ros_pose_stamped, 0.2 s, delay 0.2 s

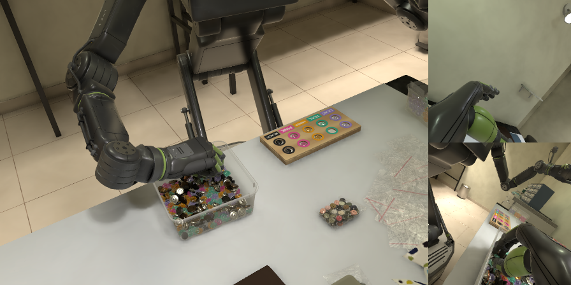R 444 -210 24, -21 36 -91, -21 89 40, 4, tips 15 39 125, 25 58 126, 6 59 126, -10 40 66, -21 39 59. L 544 131 390, 38 -92 -12, -91 -35 -22, 96, tips 15 12 123, 21 -106 124, 4 -106 125, -13 -107 122, -28 -104 102. Camera 1066 -311 602, -77 15 -62, 26 96 -9
right_pose: {position: {x: 0.4440, y: -0.2096, z: 0.0244}, orientation: {x: 0.123, y: -0.969, z: -0.198, w: 0.081}}
right_gripper: {position: 0.0041}
right_thumb: {thumb_x: 0.0155, thumb_y: 0.0392, thumb_z: 0.1249}
right_index: {index_x: 0.0246, index_y: 0.0576, index_z: 0.1257}
right_middle: {middle_x: 0.0060, middle_y: 0.0589, middle_z: 0.1264}
right_ring: {ring_x: -0.0096, ring_y: 0.0400, ring_z: 0.0664}
right_little: {little_x: -0.0214, little_y: 0.0394, little_z: 0.0594}
left_pose: {position: {x: 0.5439, y: 0.1313, z: 0.3897}, orientation: {x: 0.570, y: -0.482, z: 0.590, w: 0.306}}
left_gripper: {position: 0.0960}
left_thumb: {thumb_x: 0.0150, thumb_y: 0.0120, thumb_z: 0.1231}
left_index: {index_x: 0.0211, index_y: -0.1056, index_z: 0.1242}
left_middle: {middle_x: 0.0040, middle_y: -0.1062, middle_z: 0.1253}
left_ring: {ring_x: -0.0126, ring_y: -0.1069, ring_z: 0.1215}
left_little: {little_x: -0.0281, little_y: -0.1044, little_z: 0.1022}

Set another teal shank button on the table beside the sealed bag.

right_pose: {position: {x: 0.4447, y: -0.2124, z: 0.0422}, orientation: {x: 0.123, y: -0.969, z: -0.199, w: 0.084}}
right_gripper: {position: 0.0000}
right_thumb: {thumb_x: 0.0155, thumb_y: 0.0462, thumb_z: 0.1219}
right_index: {index_x: 0.0231, index_y: 0.0516, index_z: 0.1244}
right_middle: {middle_x: 0.0060, middle_y: 0.0529, middle_z: 0.1235}
right_ring: {ring_x: -0.0096, ring_y: 0.0400, ring_z: 0.0617}
right_little: {little_x: -0.0204, little_y: 0.0394, little_z: 0.0562}
left_pose: {position: {x: 0.5443, y: 0.1317, z: 0.3895}, orientation: {x: 0.570, y: -0.482, z: 0.591, w: 0.306}}
